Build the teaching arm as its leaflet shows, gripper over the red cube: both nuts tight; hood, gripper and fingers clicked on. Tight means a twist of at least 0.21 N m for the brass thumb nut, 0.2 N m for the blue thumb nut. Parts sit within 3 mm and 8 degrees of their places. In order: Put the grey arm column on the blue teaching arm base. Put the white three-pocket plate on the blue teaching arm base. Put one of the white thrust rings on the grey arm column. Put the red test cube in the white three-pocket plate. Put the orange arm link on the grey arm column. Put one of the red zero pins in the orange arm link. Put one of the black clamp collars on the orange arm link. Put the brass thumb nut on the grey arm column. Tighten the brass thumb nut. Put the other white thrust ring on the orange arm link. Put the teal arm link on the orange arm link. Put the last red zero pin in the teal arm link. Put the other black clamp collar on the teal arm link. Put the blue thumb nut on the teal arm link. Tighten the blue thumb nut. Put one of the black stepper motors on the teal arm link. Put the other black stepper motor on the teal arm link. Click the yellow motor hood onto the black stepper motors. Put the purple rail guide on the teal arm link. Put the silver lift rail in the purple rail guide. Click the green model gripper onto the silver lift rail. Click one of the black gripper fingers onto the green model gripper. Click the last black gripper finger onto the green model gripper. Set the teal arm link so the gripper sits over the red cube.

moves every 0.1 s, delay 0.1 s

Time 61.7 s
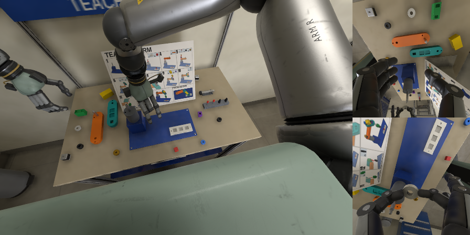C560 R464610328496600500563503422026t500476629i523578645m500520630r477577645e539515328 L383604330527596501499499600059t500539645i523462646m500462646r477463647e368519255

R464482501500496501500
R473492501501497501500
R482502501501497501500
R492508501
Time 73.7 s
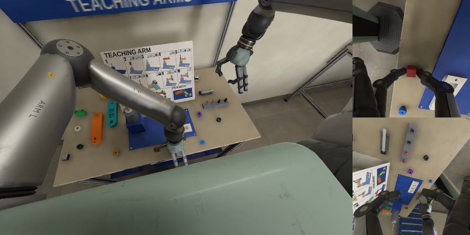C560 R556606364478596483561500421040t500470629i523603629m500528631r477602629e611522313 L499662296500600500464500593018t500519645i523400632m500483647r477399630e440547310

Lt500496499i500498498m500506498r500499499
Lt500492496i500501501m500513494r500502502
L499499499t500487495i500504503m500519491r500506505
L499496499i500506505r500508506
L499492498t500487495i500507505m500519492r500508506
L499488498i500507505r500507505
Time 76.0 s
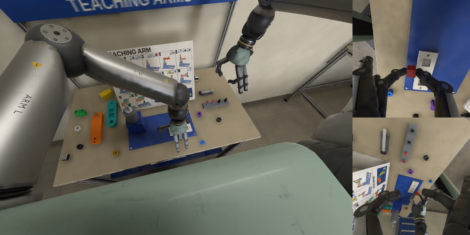C560 R556606364478596483561500421040t500470629i523603629m500528631r477602629e611522313 L503653316500600500474501597015t500517645i523414642m500485646r477422645e441539310

L504499520501503499500e507499500
L502499514e507499500
L501499508e505501500
L500500504e503502500
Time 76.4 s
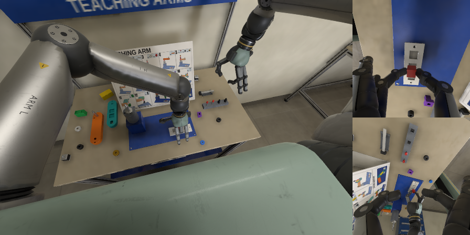C560 R556606364478596484561500421040t500470629i523603629m500528631r477602629e611522313 L504654324501600500478500598015t500517645i523414642m500485646r477422645e443540310

hold
hold
hold
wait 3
L500500498501501502500
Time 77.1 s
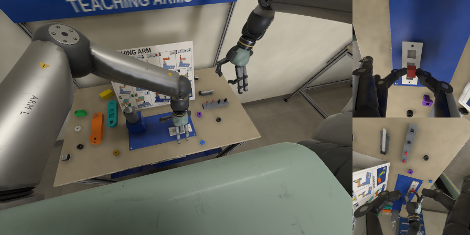C560 R556606364478596484561500421040t500470629i523603629m500528631r477602629e611522313 L505654325501600500478500597015t500517645i523414642m500485646r477422645e444540310

L501500498503501505500
L502501498505500509500e523506499
L503502498506500511500
L503503497506500511500e533509496
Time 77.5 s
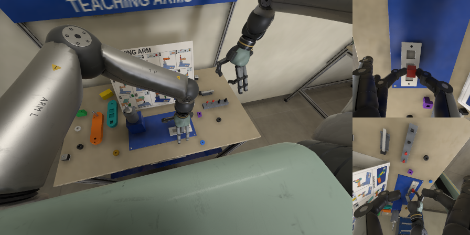C560 R556606364478596484561500421040t500470629i523603629m500528631r477602629e611522313 L505655325492600505479493597015t500517645i523414642m500485646r477422645e450540310

L502502497506500511500
L501502497505500508500
L500501498504500505500e515506497
L500502499502500503500
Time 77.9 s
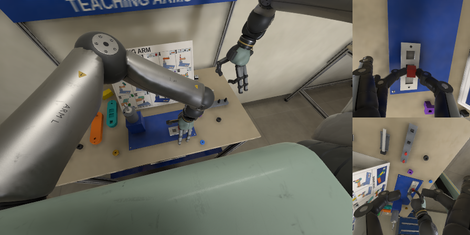C560 R556605364478596484561500421040t500470629i523603629m500528631r477602629e611522313 L506655325478597513480483597015t500517645i523414642m500485646r477422645e462542308

L499503499
L499503499
L500502498
L501501497e498506501
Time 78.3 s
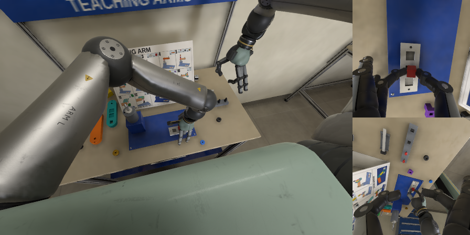C560 R556605364478596483561500421040t500470629i523603629m500528631r477602629e611522313 L506657325476596514481482596015t500517645i523414642m500485646r477422645e464544307

L502501497e499508501
L502500497e499507501
L502499497500500499500e498505501
L500500498498500496500
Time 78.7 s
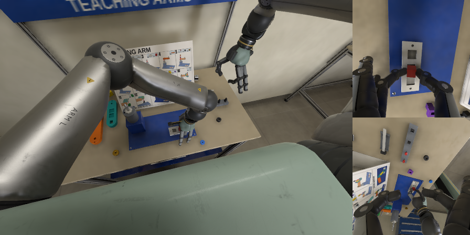C560 R556605364478596484561500421040t500470629i523603629m500528631r477602629e611522313 L507657324477596514481482596014t500517645i523414642m500485646r477422645e464546308

L497500500495500492500
L496500500494500490500
L495500501494500489500
L496501501493500488500
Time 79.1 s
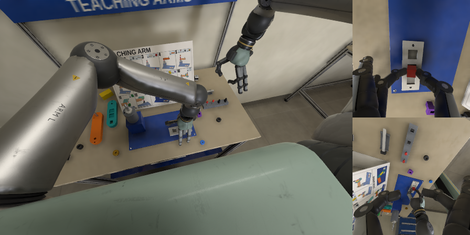C560 R556606364478596483561500421040t500470629i523603629m500528631r477602629e611522313 L506658324488599507479491597014t500517645i523414642m500485646r477422645e455548309

L496501501494500489500
L497501500496500494500
L498501499
L499500499500500499500
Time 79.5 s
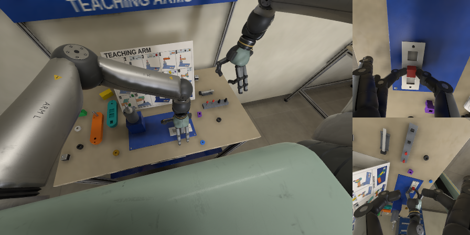C560 R556606364478596483561500421040t500470629i523603629m500528631r477602629e611522313 L506659325500600499478501598014t500517645i523414642m500485646r477422645e443549310

hold
hold
hold
hold
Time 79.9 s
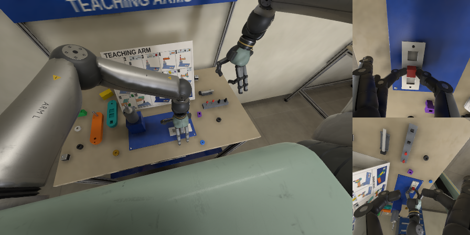C560 R556606364478596484561500421040t500470629i523603629m500528631r477602629e611522313 L505659325501600499478501598014t500517645i523414642m500485646r477422645e442550310

hold
L500500499t500490497m500514495
Lt500497499m500505499
Lt500501500m500499500
hold
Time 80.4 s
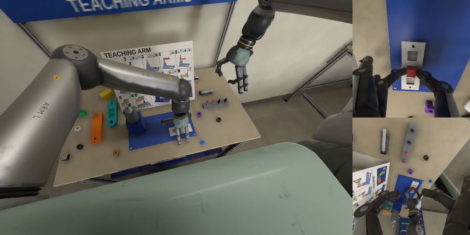C560 R556606364478596484561500421040t500470629i523603629m500528631r477602629e611522313 L506659325501600499478501598015t500518645i523414642m500485647r477422645e442550310

Lt500501500m500500499
Lt500501500m500500499
Lt500503500m500498500
Lt500507500i500495496m500493500r500492496
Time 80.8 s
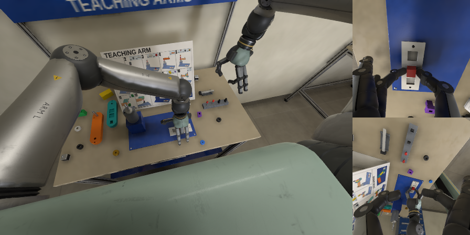C560 R556606364478596483561500421040t500470629i523603629m500528631r477602629e611522313 L506659325501600499478501598019t500519645i523414642m500483646r477422645e442550310

L499496499i500491494r500486492
L499492499t500504500i500490493r500486492
L499487499t500501500i500489492m500498500r500487491
L499484499i500494495r500488492
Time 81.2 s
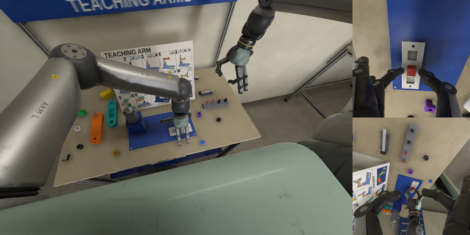C560 R556606364478596483561500421040t500470629i523603629m500528631r477602629e611522313 L505658325501600499478501598031t500525645i523406636m500477646r477411639e442549310

L499486499r500490493
L499490498i500496496r500493495
L499494499i500496497
Lr500499499
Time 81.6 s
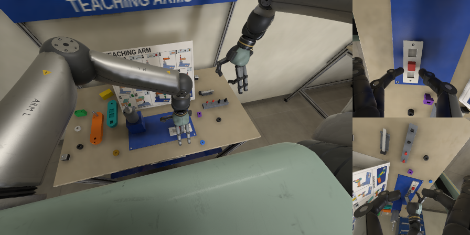C560 R556606364478596484561500421040t500470629i523603629m500528631r477602629e611522313 L505652325501600499478501598031t500525645i523400632m500476646r477399630e441545310

hold
hold
Lt500502501i500501501m500498501r500501501
Lt500515504i500508506m500486504r500508506
Lt500529505i500518513m500468504r500518512
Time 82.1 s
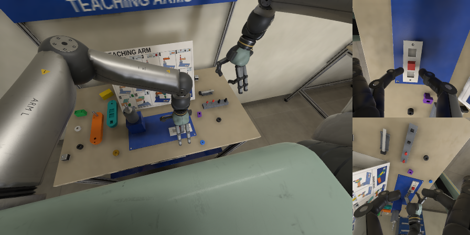C560 R556606364478596483561500421040t500470629i523603629m500528631r477602629e611522313 L505652325501600499478501598033t500526645i523398630m500475647r477398630e441545310

Lt500541501i500525515m500461501r500522514
Lt500538497i500521512m500463496r500521511
hold
Lt500516496m500488497
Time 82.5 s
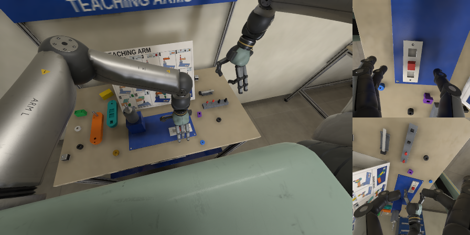C560 R556606364478596483561500421040t500470629i523603629m500528631r477602629e611522313 L505652325501600499478501598113t500565648i523422645m500434649r477421645e441545310

Li500503501
hold
L497499497500499500500t500498499i500504500m500504500r500505501
L493499494500498500500t500493500i500507500m500508500r500508501
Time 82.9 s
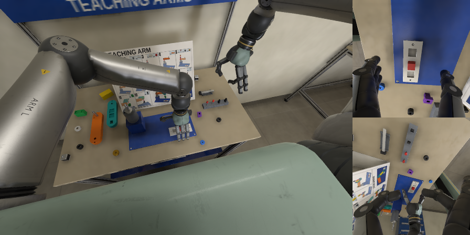C560 R556606364478596484561500421040t500470629i523603629m500528631r477602629e611522313 L505652325501600499478501598126t500575645i523426647m500426647r477426646e441545310

L487499489500496500500t500490499i500509499m500510499r500511500
L480499484500494500500t500490499i500510499m500510499r500511499
L473499480500492500500t500491499i500510499m500510499r500510499
L467499475500489500500t500493500i500511500m500510500r500510500
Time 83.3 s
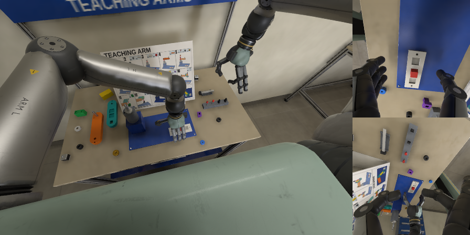C560 R556606364478596483561500421040t500470629i523603629m500528631r477602629e611522313 L498652320501600499471501596108t500564645i523438646m500439646r477439647e435545310

L462500471500486500500t500494500i500511500m500511500r500510500e463498494
L457500468500484500500t500494499i500511500m500511500r500511500e460498491
L455499466499482501500t500493499i500506500m500506500r500505500
L456499466499480500500t500492499i500506500m500505500r500505500
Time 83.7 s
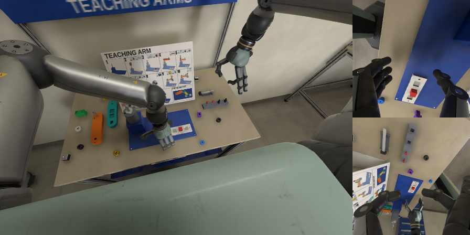C560 R556607364478596483561500421040t500470629i523603629m500528631r477602629e611523313 L482653307501600500451500587088t500557645i523451646m500451646r477451646e419546307

L453500469499479500500t500491500
L450500475499478500500t500501500
L448500483500478501500t500496501i500505500m500505500r500505500
L446500491500478501500t500499500i500501500m500501500r500501500e453496466
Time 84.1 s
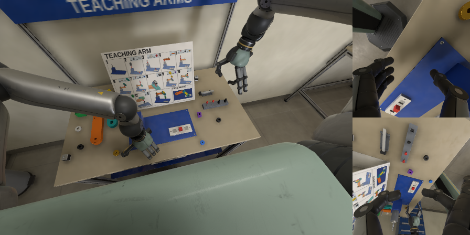C560 R556607364478596483561500421040t500470629i523603629m500528631r477602629e611523313 L461653296501600500425501566080t500552645i523455646m500454646r477454646e398547298

L445499499500478500500t500495500e452493459
L446499506500477500500t500495500i500501500m500501500r500501500
L446499512500478501500t500497500i500499500m500499500r500499500
L447500516500478501500
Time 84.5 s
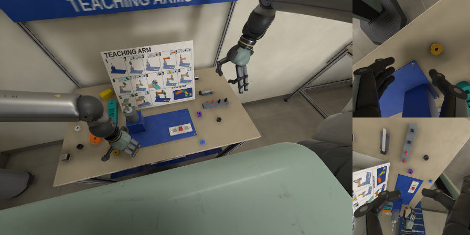C560 R557605364478596484561500421040t500470629i523603629m500528631r477602629e612522313 L437651296501600500407500537074t500548645i523456646m500456646r477456646e377544281

L448500519500479500500
L449500521500480500500
L451499521500481501500e489496480
L453499520500483501500
